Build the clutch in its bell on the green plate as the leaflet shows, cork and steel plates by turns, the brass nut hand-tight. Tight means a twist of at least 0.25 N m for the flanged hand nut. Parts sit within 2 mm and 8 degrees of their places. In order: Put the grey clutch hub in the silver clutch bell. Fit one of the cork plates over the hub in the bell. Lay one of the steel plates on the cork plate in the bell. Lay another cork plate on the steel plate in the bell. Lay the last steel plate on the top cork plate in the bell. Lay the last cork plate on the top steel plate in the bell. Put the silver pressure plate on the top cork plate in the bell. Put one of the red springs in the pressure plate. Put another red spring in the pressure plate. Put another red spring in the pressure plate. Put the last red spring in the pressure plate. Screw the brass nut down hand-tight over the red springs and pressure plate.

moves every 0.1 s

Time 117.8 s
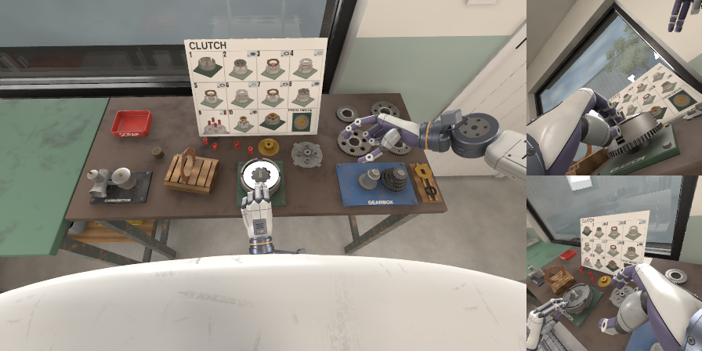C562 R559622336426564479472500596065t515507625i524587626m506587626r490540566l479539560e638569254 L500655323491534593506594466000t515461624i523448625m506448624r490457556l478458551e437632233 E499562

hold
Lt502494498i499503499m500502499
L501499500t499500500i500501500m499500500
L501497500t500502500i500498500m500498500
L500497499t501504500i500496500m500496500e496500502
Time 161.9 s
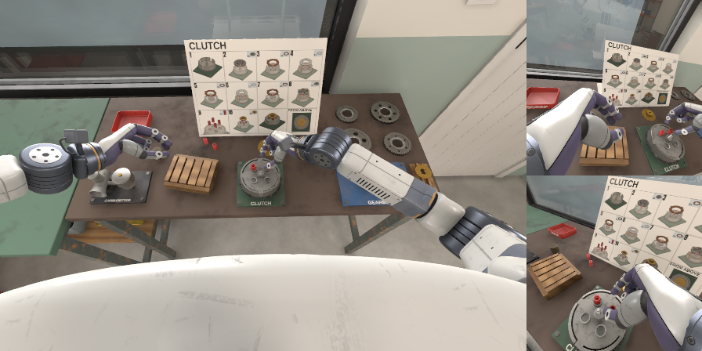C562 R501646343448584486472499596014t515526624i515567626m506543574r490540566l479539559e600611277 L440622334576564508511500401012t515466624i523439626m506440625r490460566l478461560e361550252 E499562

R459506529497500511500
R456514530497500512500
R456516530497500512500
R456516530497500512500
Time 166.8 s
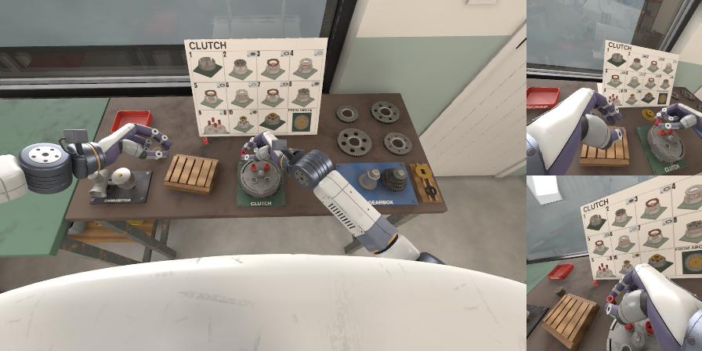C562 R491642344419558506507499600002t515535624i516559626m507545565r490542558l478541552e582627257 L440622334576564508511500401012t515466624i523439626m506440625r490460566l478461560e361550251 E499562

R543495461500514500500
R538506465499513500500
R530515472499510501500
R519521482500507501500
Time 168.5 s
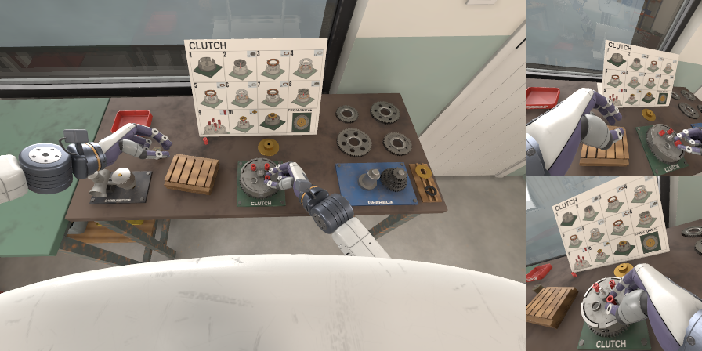C562 R505653330421558520524500597002t515535624i516559626m507545565r490542558l478541552e584627228 L440622334576564508511500401012t515466624i523439626m506440625r490460566l478461560e361550252 E499562

hold
Rt501503499i501496499
Rt499500500i500499500
Rt500498500i500502500
Rt500496500i499504500
Rt500493500i499509500m500500502r500500502l500500502
Ri499507500m500498504r500499505l500499504
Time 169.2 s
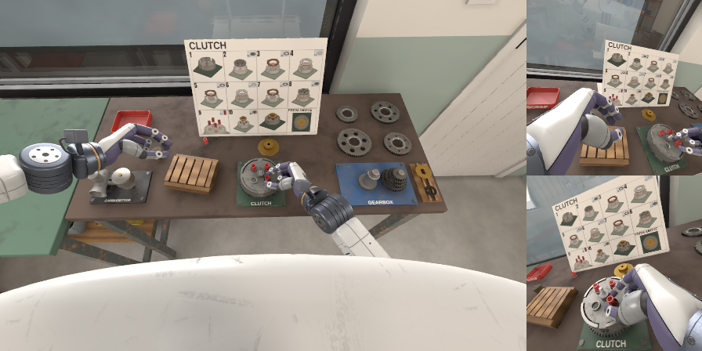C562 R505653330421558520524500597009t515530624i515563626m507545565r490542558l478541553e584627228 L440622334576564508511500401012t515466624i523439626m506440625r490460566l478461560e361550252 E499562

Rm500500503r500500504
Rt500499500m500498504r500500503l501498503
Rm500498504r500500502l501499503
Rm500499504r500500502l501499503
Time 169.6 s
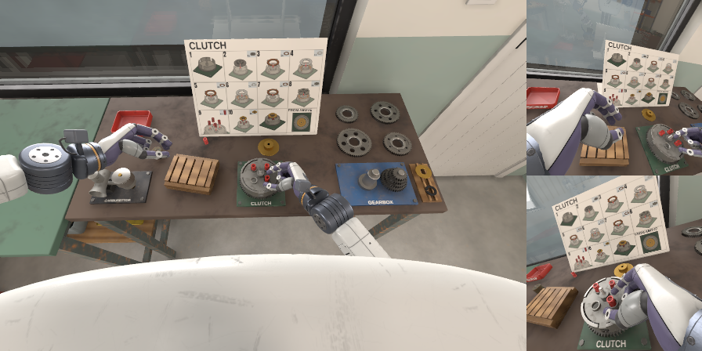C562 R505653330421558520524500597014t515526624i515568626m507542570r490541563l478539557e584627228 L440622334576564508511500401012t515466624i523439626m506440625r490460566l478461560e361550252 E499562

Rr500500502
hold
Rm499501502r500499501
Rr500499501
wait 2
Lt500505501i500494501m500503497
Lt500519503i499479503m499513485
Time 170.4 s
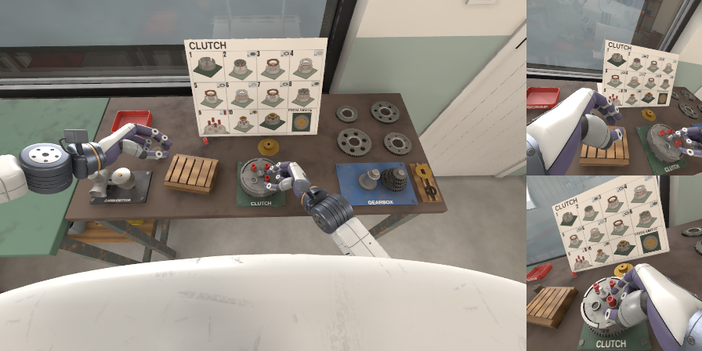C562 R505653330421558520524500597014t515526624i515568626m506543574r490540566l479539559e584627228 L440622334576564508511500401013t515467625i523438626m506441625r490460566l478461560e361550252 E499562

Lt500534501i497465501m500518467
Lt500538498i493464497m501512458
Lt500527496i494477495m501502467
Li495490497
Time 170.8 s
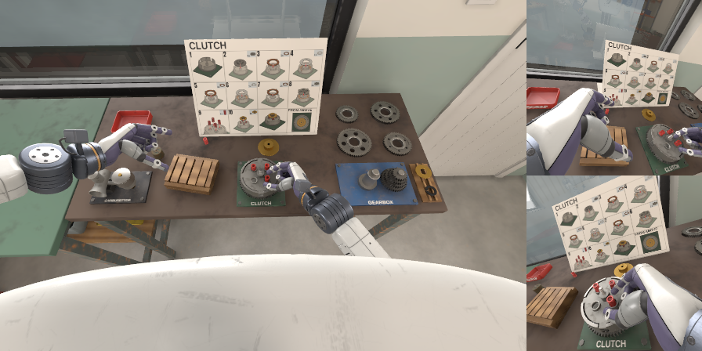C562 R505653330421558520524500597014t515526624i515568626m506543574r490540566l479539559e584627228 L440622334576564508511500401065t515507624i517398625m506458579r490460566l478461560e361550252 E499562

Lm500499495
hold
hold
R500489500 L501503503t501495501i500510501
R502477500 L502507507500499499500t501489501i500516501
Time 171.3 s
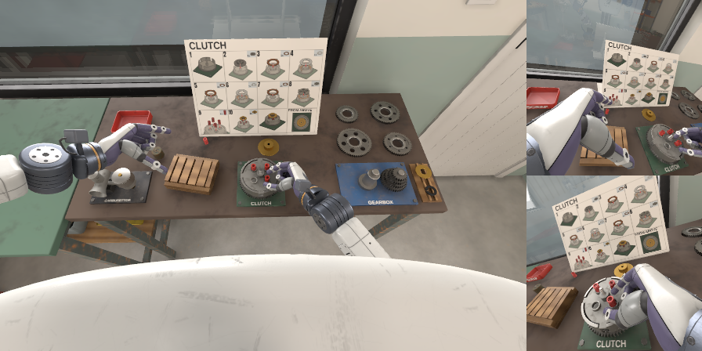C562 R505652330421558520524500597014t515526624i515568626m506543574r490540566l479539559e584627228 L440622335576564508511500401068t515510623i515398625m506456575r490460566l478461560e361551252 E499562

R510465502 L503511511t500485501i500515501
R521460503500500499500e523493509 L503512513500498499500t500487500i500513500
R532460504499501497500e533488511 L504513516500498499500t500488500i500513500
R541464505499501496500e539483511 L505514516500498499500t500487500i500512500
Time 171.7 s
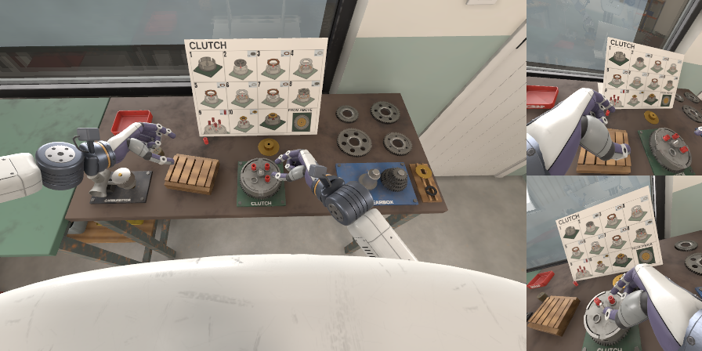C562 R513637331422559520525500597014t515526624i515568626m506543574r490540566l479539559e592625230 L442626340577563510513500401041t515493624i515418625m506456575r490460566l478461560e362555257 E499562

R547471505499501496500e543478509 L505515517500498499500t500488500i500512500
R550477506499501496500 L504515517500498499500t500490500i500511500
R552481506498501495500 L504515517500498499500t500491500i500505500
R554484506498501495500 L503515517501497499500t500491500i500504500
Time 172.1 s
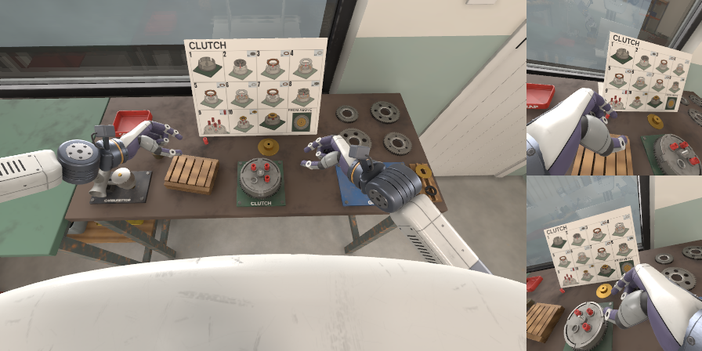C562 R532627333426564520526500596014t515526624i515568626m506543574r490540566l479539559e609615233 L443632346578562511515499401021t515480625i515431625m506457574r490460566l478461560e365562262 E499562

R555487506498502495500 L504515517501497499500t500499499i500505499m500500499l501500499
R552488506499502495500 L504515516t500497500i500502500m500499500l501500500
R546490505499501495500 L504515517500498499500t500497499i500503499m500500499
R537492505499501496500 L503516517500497499500t501490498i501507498m500500498r500499498l500499498
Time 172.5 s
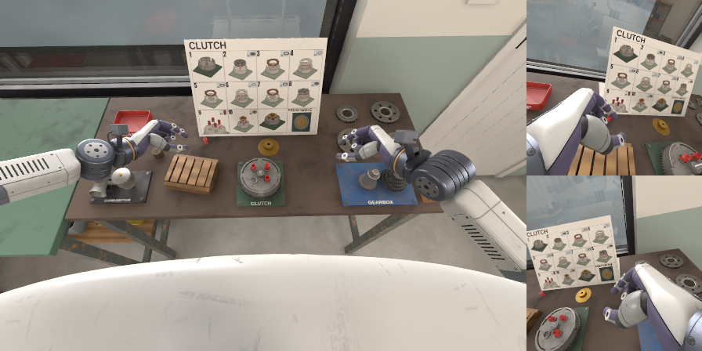C562 R551623335431569521528500596014t515526624i515568626m506543574r490540566l479539559e624599232 L445637352578561514518500402016t515476624i515434625m506456574r490460566l479461560e368569267 E499562

R522496503 L504516517500497499500t500499500i500501500m500500501r500499500l500499500
L504515517t500497500i500503500m500500499r500500499l500500499
L504515517500498499500t499501501i499498501m500500501r500500501l500501501
L504515517500497499500t499502501i499497501m500500501
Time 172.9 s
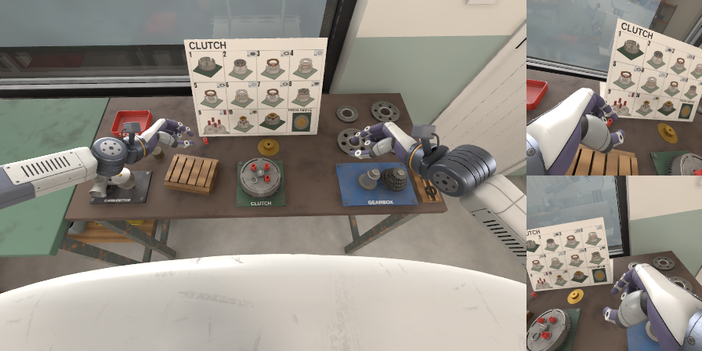C562 R559621336432571520529500596014t515526624i515568626m506543574r490540566l479539559e628594232 L446643359578560516520500402009t516471624i516437625m506457573r490460565l479461559e372576271 E499562

L504516517500497499500r500500501l500500501
L504515517501498499500t500502500
L504516517501498499500i500499500
L504515517500497499500
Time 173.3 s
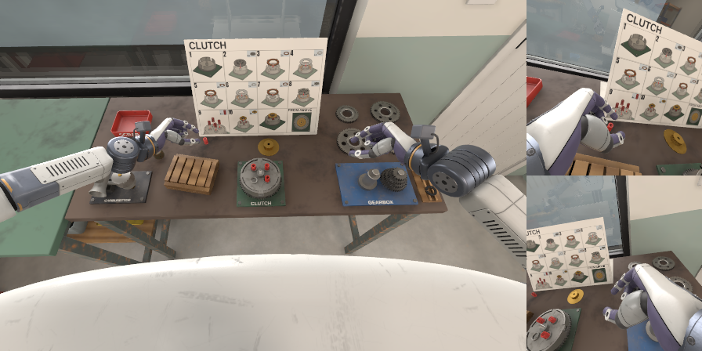C562 R558621336433571520529500596014t515526624i515568626m506543574r490540566l479539559e628594232 L448649366579558519523500403013t515473624i515434626m506457574r490460566l478461560e377584273 E499562

L504515516
L504515516500498499500
L503515513
L502515510501498500500
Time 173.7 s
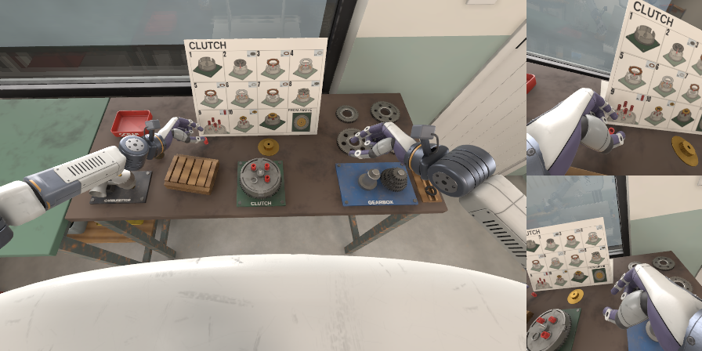C562 R558621336433571520529500596014t515526624i515568626m506543574r490540566l479539559e628594232 L450656373579557521526499403013t515473624i515433625m506457574r490460566l478461560e383592275 E499562

L501514506
L501513502500499500500
L500511500
L500509500
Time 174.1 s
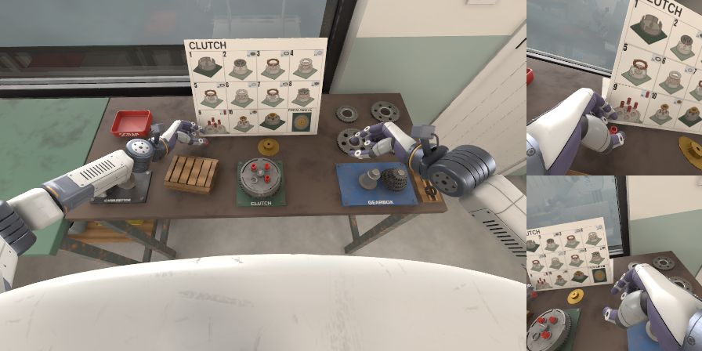C562 R558621336433571520529500596014t515526624i515568626m506543574r490540566l479539559e628594232 L450661375579557522527500404013t515473624i515433625m506457574r490460566l478461560e387598274 E499562

hold
L499501500
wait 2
L500500500
L501503500t500498500i500503500
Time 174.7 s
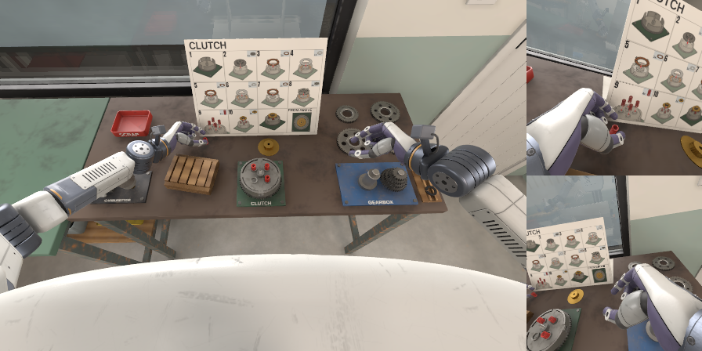C562 R558621336433571520529500596014t515526624i515568626m506543574r490540566l479539559e628594232 L450662375579557522528500404013t515473624i515433625m506457574r490460566l478461560e388600274 E499562

L501508501t501491498i501509498m500500498r500500498l501500498
L501512500t500496499i500504499m500500499r500501500l501500500
L500511499t501490498i501510497m500500498r500500498l500500498
L499508499t500500501i500501500m500500501r500500501l500500501
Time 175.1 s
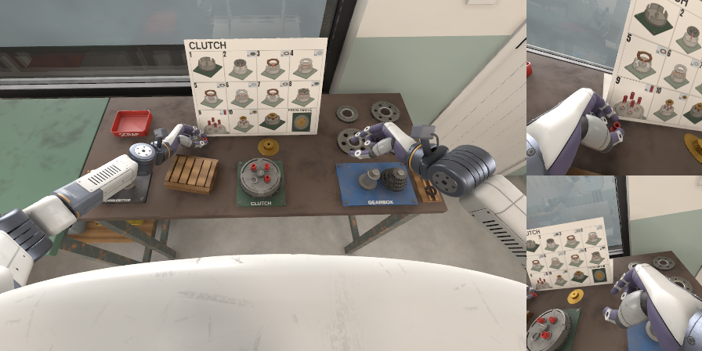C562 R558621336433571520529500596014t515526624i515568626m506543574r490540566l479539559e628594232 L450665375579557522528500404005t515468623i516439624m506457573r490460565l479461559e391604272 E499562

Lt500494498i501507498m500500499r500499498l500500499
Lt501490497i502510497m500500497r500500497l501500497
Lt500494498i501505498l501500497
Lt500496499i500503499m500500497r500500497l501499497
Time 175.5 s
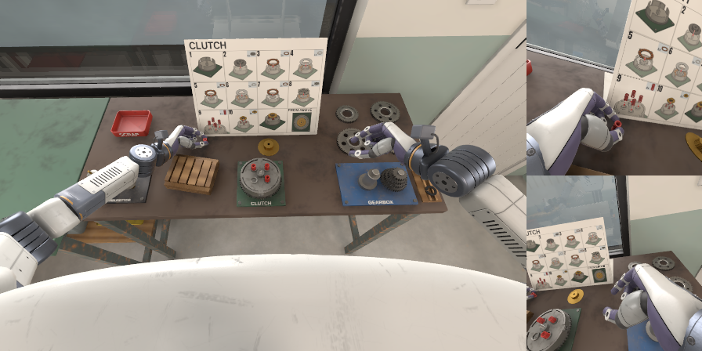C562 R558621336433571520529500596014t515526624i515568626m506543574r490540566l479539559e628594232 L450667375579557522527500404002t516466623i517442624m506456570r490460562l479461556e392605272 E499562

Lt500498500i500502500m500500497r500500497l500500498
Lm500500497l500500498
Lt500497499m500500497r500499498l500499498
Lt500495499i500504499m500500497
Lm500499498r499499499
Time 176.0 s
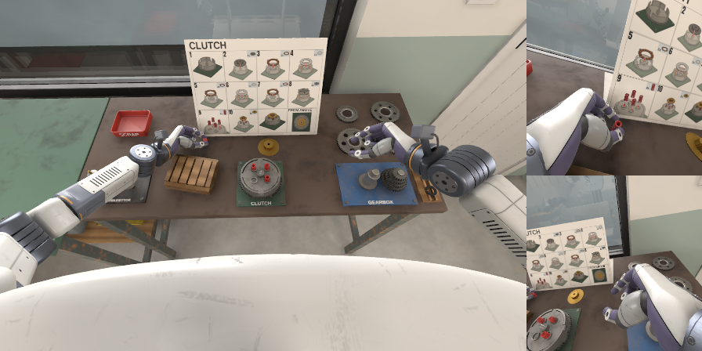C562 R558621336433571520529500596014t515526624i515568626m506543574r490540566l479539559e628594232 L450667375579557522528500404003t516466623i516441625m507456566r490459559l479460553e392605272 E499562

Lr499499499l500499499
Li501504499
Lr500499499
L501494501
L501482501
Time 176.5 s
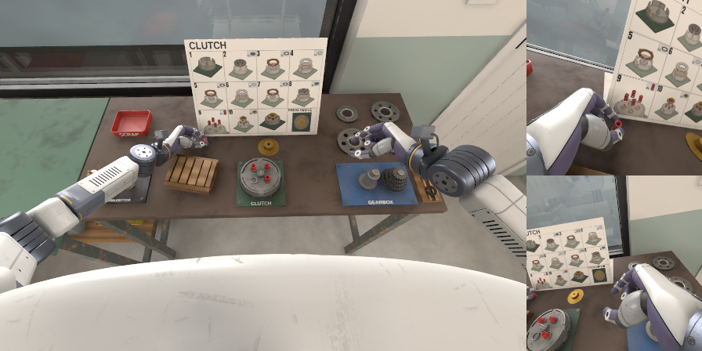C562 R558621336433571520529500596014t515526624i515568626m506543574r490540566l479539559e628594232 L450666375579557522528500404003t515466624i516441625m507455565r490458558l478459552e391604272 E499562

L508473495
L518472483
L528476471
L534482463
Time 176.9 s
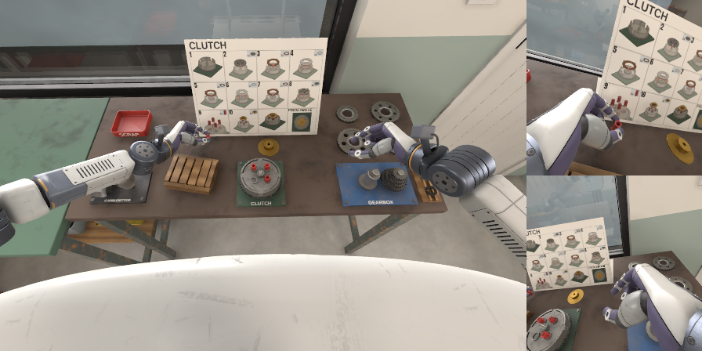C562 R558621336433571520529500596014t515526624i515568626m506543574r490540566l479539559e628594232 L455657371579557523528500404003t515466624i516441625m507455565r490458557l478459552e383588278 E499562

L538486458
L540488457
L540486459
L540486459
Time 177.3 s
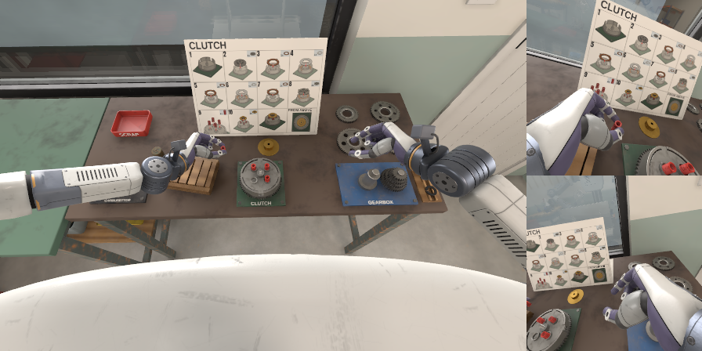C562 R558621336432571520529500596014t515526624i515568626m506543574r490540566l479539559e628594232 L471650353579557523528500404003t515466624i516441625m507455565r490458557l478459552e381582281 E499562

L540486459
L540486460
L539489461
L533496467
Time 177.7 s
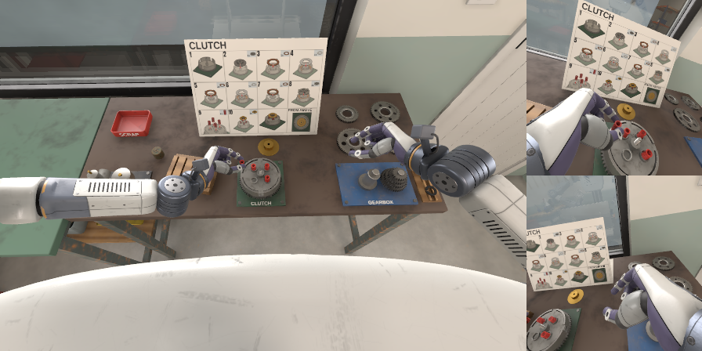C562 R558621336432571520529500596014t515526624i515568626m506543574r490540566l479539559e628594232 L487645337579557523528500404003t515466624i516441625m507455565r490458557l478459552e384585283 E499562

L524506475
L513515487
L505517495
L500511500
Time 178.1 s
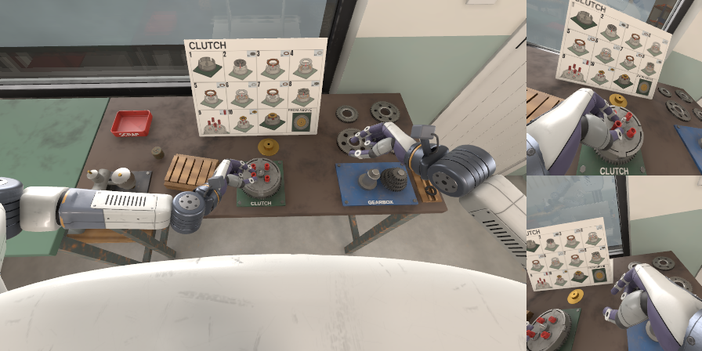C562 R558621336432571520529500596014t515526624i515568626m506543574r490540566l479539559e628594232 L493648330579557522528500404003t515466624i516441625m507455565r490458557l478459552e388591284 E499562

hold
hold
L500500500
Lt501495499i500505499
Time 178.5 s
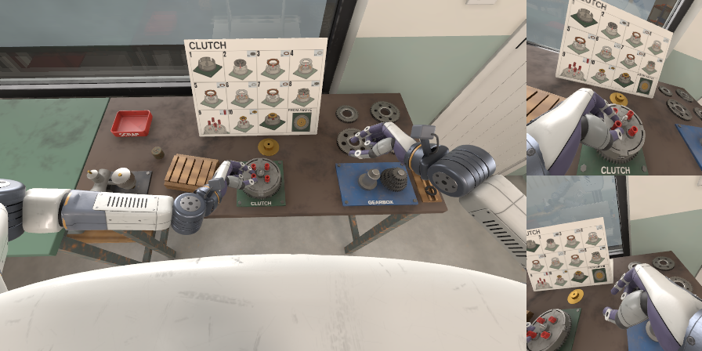C562 R558621336433571520529500596014t515526624i515568626m506543574r490540566l479539559e628594232 L493650330579557522528500404003t515466624i516441625m507455565r490458557l478459552e388591283 E499562

L500501500
L500502500
L501504500
L501504500
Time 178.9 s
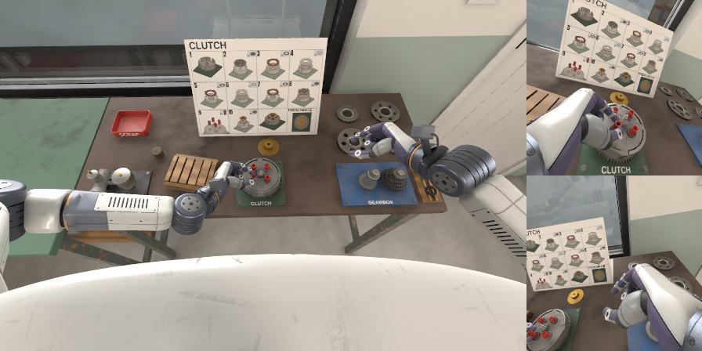C562 R558621336433571520529500596014t515526624i515568626m506543574r490540566l479539559e628594232 L493651330579557522528500404003t516466624i516441625m507455565r490458557l478459552e388592283 E499562

L500504500
L500504499
Lt501494498i501506498
hold
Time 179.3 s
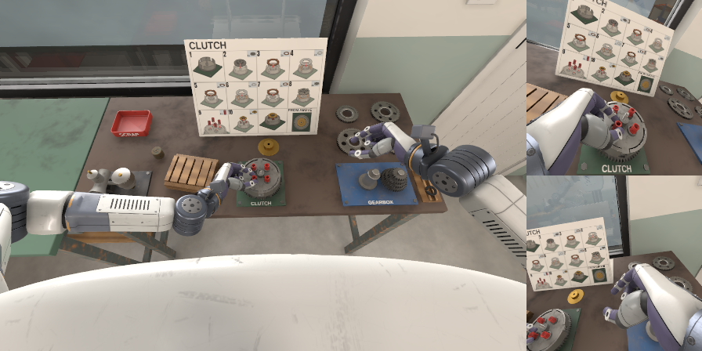C562 R558621336433571520529500596014t515526624i515568626m506543574r490540566l479539559e628594232 L493652330579557522528500404003t516466624i516441625m507455565r490458557l478459552e389592283 E499562

hold
Lt500497499i500504499
Lt500499500i500501500
Lt500502500i500498500
Lt500504500i500496500
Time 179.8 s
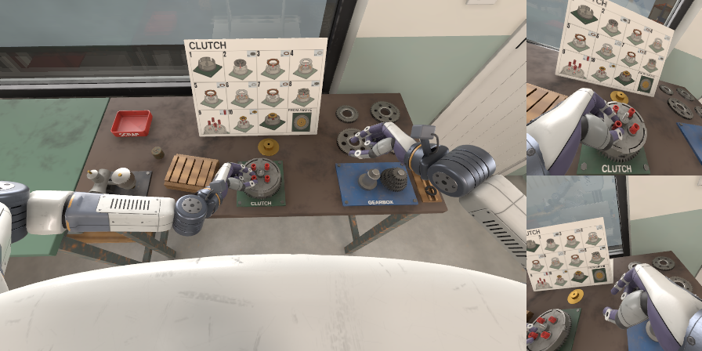C562 R558621336433571520529500596014t515526624i515568626m506543574r490540566l479539559e628594232 L493652330579557522528500404004t516467624i516440625m507455565r490458557l478459552e389592283 E499562

Lt500506500i499493500m500500501r500500501l500501501
Lm500499503r500500503l500501504
Lm500501507r500501504
Lr500500504
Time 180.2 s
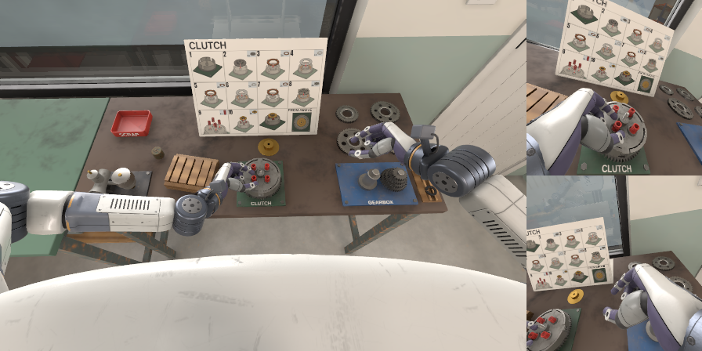C562 R558621336433571520529500596014t515526624i515568626m506543574r490540566l479539559e628594232 L493652330579557522528500404013t515472624i515434625m507455567r490458560l478460555e389592283 E499562

Lt500501501m500499503r500500503l500500502
Lm500500502r500500502
Lr500500502l500500502
Lm499500502
Lm499500502r500500502
Lr500501501l501501501
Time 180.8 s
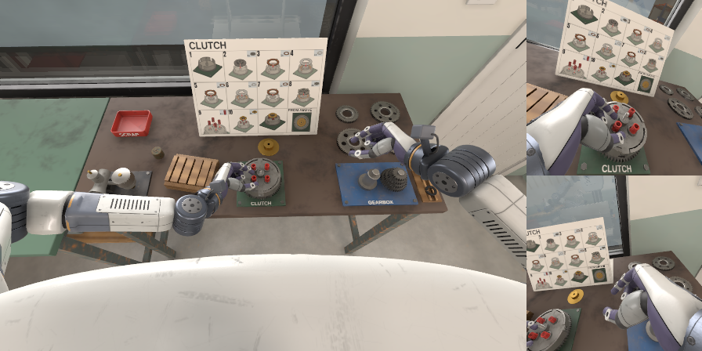C562 R558621336433571520529500596014t515526624i515568626m506543574r490540566l479539559e628594232 L493652330579557522528500404014t515474625i515433625m506456573r490458565l478460558e389592283 E499562

L500493500r500501501
L500483500r500501501
L500470501
L500461501
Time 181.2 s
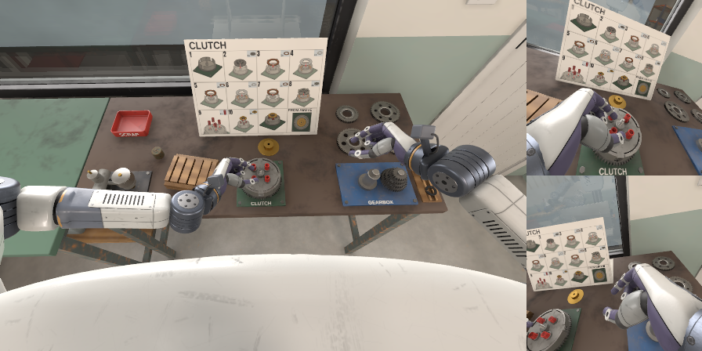C562 R558621336432571520529500596014t515526624i515568626m506543574r490540566l479539559e628594232 L493644330579557522528500404014t515474625i515433625m506456574r490460566l479461559e387590284 E499562

L500462500
L500469499
L500482500
L500492501
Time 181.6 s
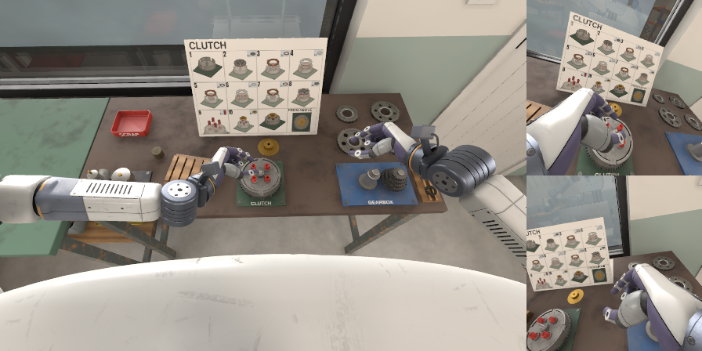C562 R558621336432571520529500596014t515526624i515568626m506543574r490540566l479539559e628594232 L493634330579557522528500404014t515474625i515433625m506456574r490460566l479461559e384584285 E499562

hold
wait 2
Lt500501500i500499501
Lt500507501i500491502m500500508
Lt499520502i501479502m499493528
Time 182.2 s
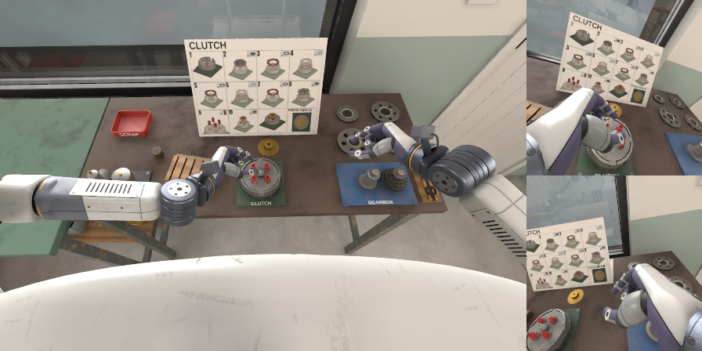C562 R558621336433571520529500596014t515526624i515568626m506543574r490540566l479539559e628594232 L493634330579557522528500404017t515475625i515430627m506457576r490460566l479461559e384584285 E499562

Lt500531499i504470499m499467545
Lt500530497i507473497m500443540
Li506483496m501453521
Lt500509498i505493498m502472503
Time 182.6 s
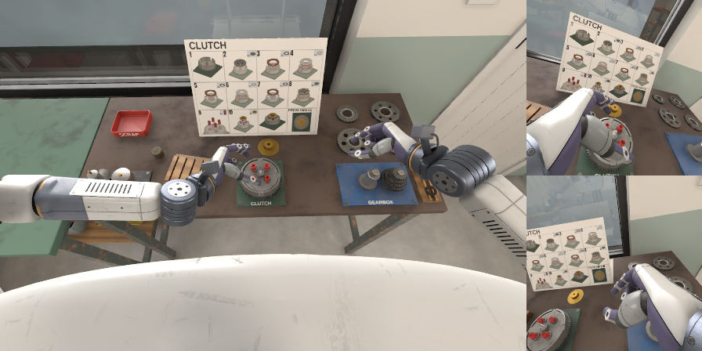C562 R558621336433571520529500596014t515526624i515568626m506543574r490540566l479539559e628594232 L493634330579557522528500404086t515507624i520398625m505414625r490460566l479461559e384584285 E499562

Lm501487499
hold
L500500501502501498500t500491501i500508500m500512500
L501499505506506496500t500489501i500511500m500513500
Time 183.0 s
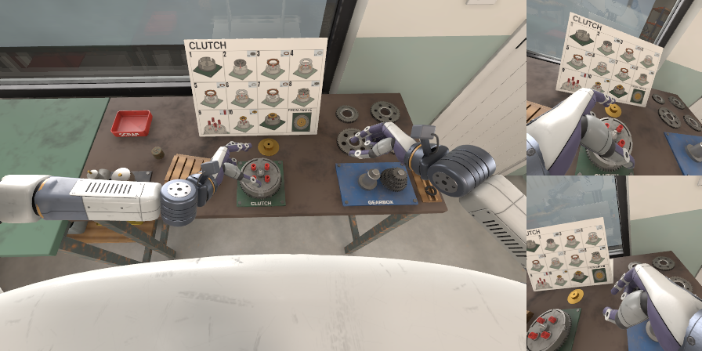C562 R558621336432571520529500596014t515526624i515568626m506543574r490540566l479539559e628594232 L493633330579556522527500404096t515510624i524399626m506398625r490460566l479461559e384584285 E499562

L501498508510510494500t500486501i500510500m500512500
L501497511513513492500t500488500i500510499m500512500
L502498511514514492500t500488500i500511500m500512500
L502498511514515492500t500488500i500511500m500511500
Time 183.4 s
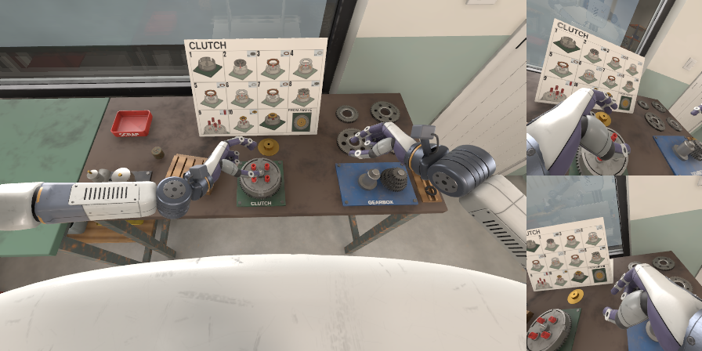C562 R558621336432571520529500596014t515526624i515568626m506543574r490540566l479539559e628594232 L495632334588545517512514402062t515493624i523415625m506416625r490460566l479461559e382586280 E499562

L502499511513514493500t500497500i500501500m500501500e502515487
L502500511513513495500t500499500i500502500m500502500e504510496
L503500512513513496500t500497500i500504500m500502500e507500510
L503499513513514497500e509492521
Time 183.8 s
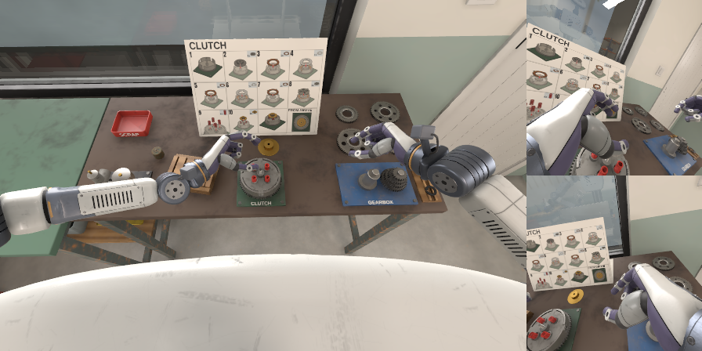C562 R558621336433571520529500596014t515526624i515568626m506543574r490540566l479539559e628594232 L495632338592537509498529404054t515488624i523419625m506420625r490460566l479461559e384590279 E499562

L504498514514516499500t500499500i501500500m500501500
L505499513514517501500t500495500i500502500m500503500r500500499
L505499514514516504500t500500499i500501500m500501500r499500500
L505500515513514507500t500496500i500503500m500502500r500500499
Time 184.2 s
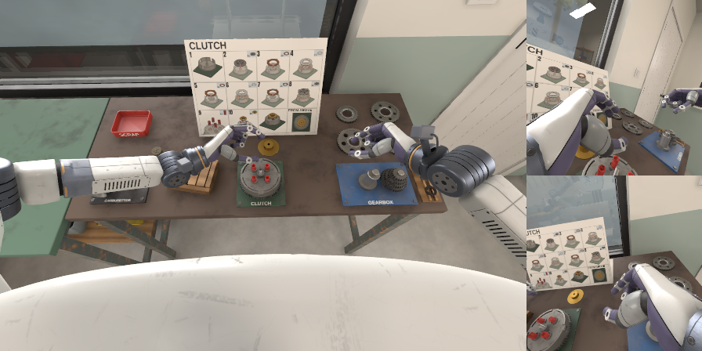C562 R558621336433571520529500596014t515526624i515568626m506543574r490540566l479539559e628594232 L497632343593537494476548416045t515483624i524423626m506424625r490460566l479461559e389583290 E499562

L506501517513513509500t500501500i500500499m500499500r500500501
L506503517512511513500i500499500
L507505517511508516500t500501500i500499500
L507507517510504518500
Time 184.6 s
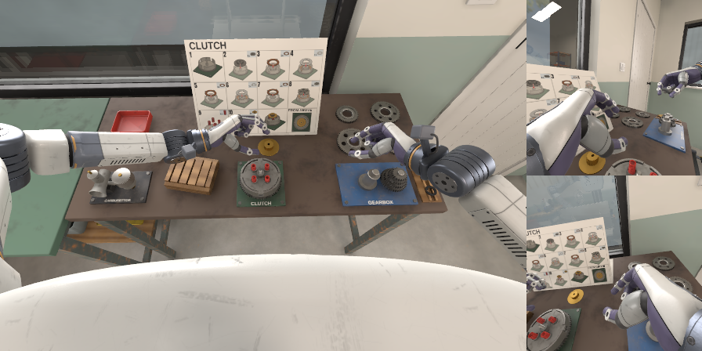C562 R558621336433571520529500596014t515526624i515568626m506543574r490540566l479539559e628594232 L499633350584553488455555429046t515484624i524423625m506423625r490460566l479461559e395576300 E499562

L507508516508501519500
L506509515505498520500
L507511514503495521500
L507512513502493520500
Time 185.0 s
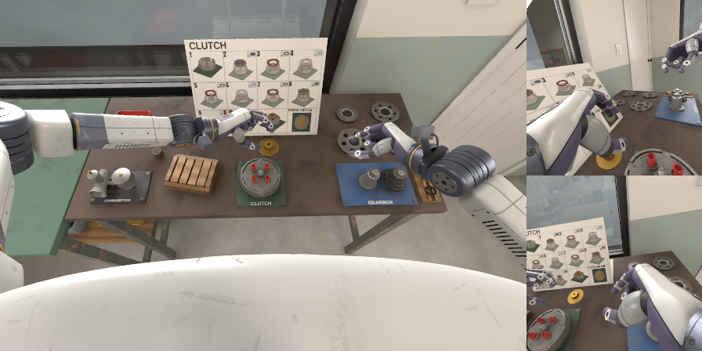C562 R558621336433571520529500596014t515526624i515568626m506543574r490540566l479539559e628594232 L501638356567574494443547433046t515484624i524423625m506423625r490460566l479461559e398571305 E499562

L507513513501491519500
L507513512500489519500
L506514511498488518500e508528494
L505514510497487517500
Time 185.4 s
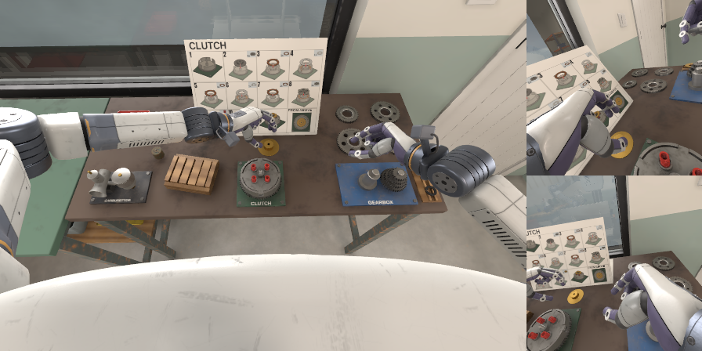C562 R558621336433571520529500596014t515526624i515568626m506543574r490540566l479539559e628594232 L503644361546589502442532425046t515484624i524423625m506423625r490460566l479461559e401577304 E499562

L505514511497486516500
L505513511497486516500
L505514511497485516500
L505514511496485515500
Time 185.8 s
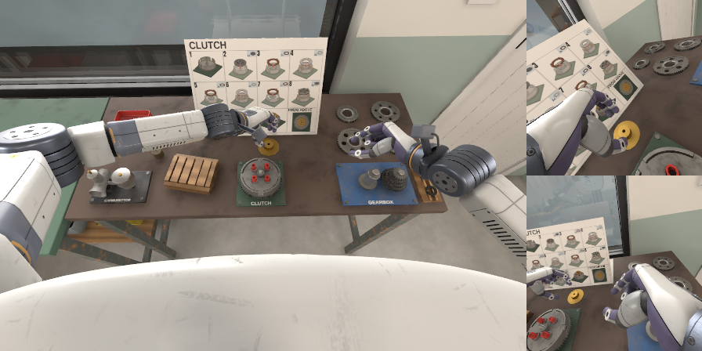C562 R558621336433571520529500596014t515526624i515568626m506543574r490540566l479539559e628594232 L504649366525597504452516414046t515484624i524423625m506423625r490460566l479461559e409585305 E499562

L505515510496484514500
L505516511496484514500
L505519509496485513500
L504522507497489510500e533504508
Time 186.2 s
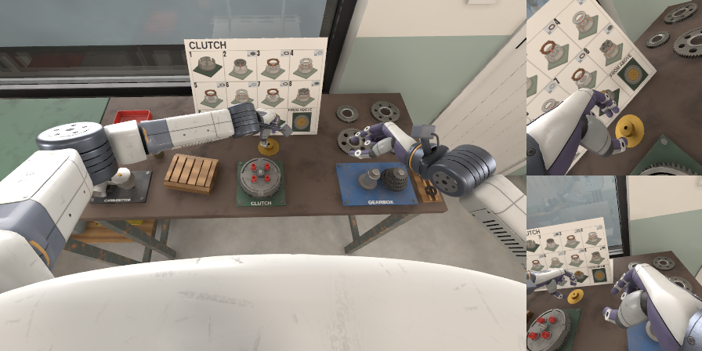C562 R558621336433571520529500596014t515526624i515568626m506543574r490540566l479539559e628594232 L506656370506600502470503405046t515484624i524423625m506423625r490460566l479461559e423588309 E499562

L503523504498493507500
L501516502
hold
hold
